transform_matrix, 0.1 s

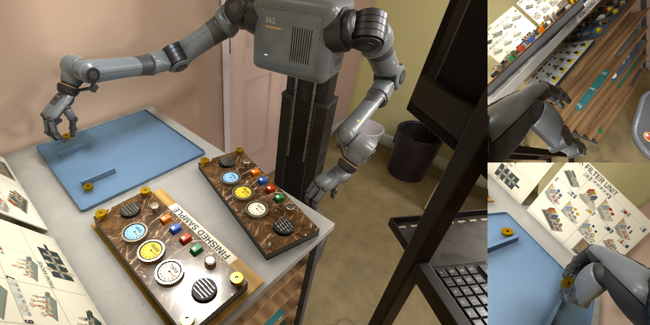R 678 -488 970, 0 0 -100, 100 -3 0, 18, tips 16 26 123, 25 61 125, 6 62 124, -13 42 57. L 252 250 782, 0 0 -100, -87 50 0, 80, tips 17 2 123, 28 -94 124, 6 -95 125, -17 -96 121. Base. Camera 1064 495 1533, -65 -46 -60, -58 81 1
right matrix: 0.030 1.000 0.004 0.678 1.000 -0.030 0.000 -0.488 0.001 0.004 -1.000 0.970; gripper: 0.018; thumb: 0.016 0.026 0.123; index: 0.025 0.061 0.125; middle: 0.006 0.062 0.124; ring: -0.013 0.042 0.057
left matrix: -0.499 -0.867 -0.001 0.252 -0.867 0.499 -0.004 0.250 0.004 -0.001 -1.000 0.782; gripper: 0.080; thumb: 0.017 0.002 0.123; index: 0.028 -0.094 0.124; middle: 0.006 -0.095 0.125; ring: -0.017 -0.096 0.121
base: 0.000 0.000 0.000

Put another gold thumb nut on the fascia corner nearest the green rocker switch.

right matrix: 0.030 1.000 0.003 0.679 1.000 -0.030 0.000 -0.487 0.000 0.003 -1.000 0.969; gripper: 0.004; thumb: 0.018 0.047 0.117; index: 0.024 0.051 0.121; middle: 0.006 0.052 0.120; ring: -0.013 0.041 0.057
left matrix: -0.499 -0.867 -0.001 0.252 -0.867 0.499 -0.005 0.251 0.005 -0.001 -1.000 0.782; thumb: 0.016 0.001 0.123; ring: -0.016 -0.095 0.121
base: 0.000 0.000 0.046
